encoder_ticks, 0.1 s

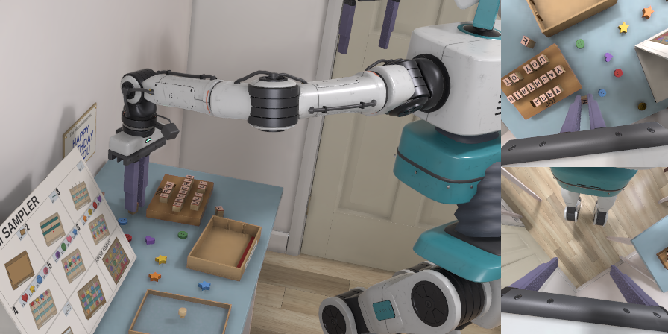R joints 123 9 -89 88 -57 97 -99, 372 20 294, 0 0 -100, 0 100 0, 128. L joints 43 93 -57 77 95 -78 9, 334 650 26, 0 0 -100, -42 91 0, 16. Torso joints 207. Base. Camera -838 1317 817, 69 -57 -45, -58 -80 12
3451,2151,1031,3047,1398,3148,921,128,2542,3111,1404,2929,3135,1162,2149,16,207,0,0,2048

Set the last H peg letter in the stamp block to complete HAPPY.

3451,2151,1031,3048,1398,3148,921,128,2546,3115,1411,2932,3134,1152,2150,0,207,0,0,2048
